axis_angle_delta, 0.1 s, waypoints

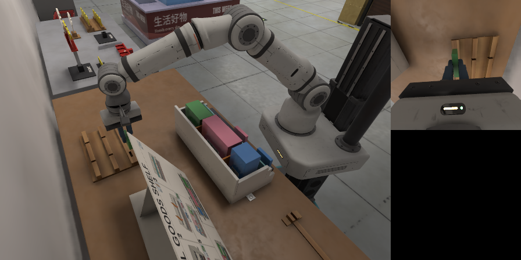R 729 46 106, 0 -1 -100, 95 32 0, 12. Base. Camera 630 627 665, -16 -71 -69, -98 20 2

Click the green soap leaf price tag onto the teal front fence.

position: -1.1 -0.8 4.2; rotation: 0.47 -0.65 0.60 0.4; gripper: 0.0
base: 0.1 0.0 0.0
